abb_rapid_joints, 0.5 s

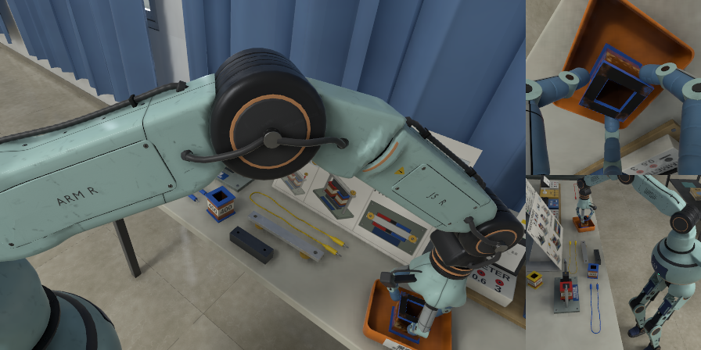R joints 62 59 62 8 56 -62, 291 -577 861, 1 0 -100, 100 -7 1, 59, tips 0 -36 145, 34 18 146, -34 17 146. Torso joints 288. Base. Camera -102 -390 1423, 73 24 -63, 36 -93 5
MoveAbsJ [61.6,58.7,62.3,8.0,55.7,-62.2], vmax, fine, tool0;
g_MoveTo 59.1;
Set_thumb [0.0,-35.6,145.0];
Set_index [34.4,18.0,145.9];
Set_middle [-34.0,17.5,145.9];
Set_torso [287.7];
Set_base [0.0,0.0,0.0];

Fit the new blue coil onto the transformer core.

MoveAbsJ [59.4,48.3,72.6,7.8,55.4,-57.4], vmax, fine, tool0;
g_MoveTo 84.4;
Set_thumb [0.0,-50.1,146.8];
Set_index [43.7,24.8,147.1];
Set_middle [-43.0,24.9,146.2];
